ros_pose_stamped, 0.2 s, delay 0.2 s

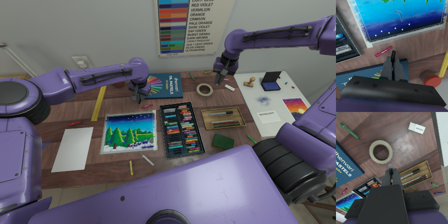R 475 -398 142, 0 0 -100, -52 -85 0, 9. L 531 5 81, 8 11 -99, 56 81 14, 9. Base. Head -17 61. Camera 113 -19 635, 47 -14 -87, -29 -96 0
right_pose: {position: {x: 0.4746, y: -0.3978, z: 0.1419}, orientation: {x: -0.962, y: 0.273, z: 0.000, w: 0.001}}
right_gripper: {position: 0.0090}
left_pose: {position: {x: 0.5314, y: 0.0045, z: 0.0815}, orientation: {x: 0.297, y: 0.952, z: 0.065, w: 0.021}}
left_gripper: {position: 0.0092}
base: {forward: 0.0000, left: 0.0000, turn_left: 0.000}
head: {pan: -0.294, tilt: 1.063}

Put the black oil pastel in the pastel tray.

right_pose: {position: {x: 0.4747, y: -0.3977, z: 0.1417}, orientation: {x: -0.962, y: 0.273, z: 0.001, w: 0.001}}
right_gripper: {position: 0.0000}
left_pose: {position: {x: 0.4844, y: -0.0924, z: 0.0798}, orientation: {x: 0.645, y: 0.756, z: 0.085, w: 0.075}}
left_gripper: {position: 0.0066}
base: {forward: 0.0002, left: 0.0000, turn_left: 0.000}
head: {pan: -0.293, tilt: 1.062}
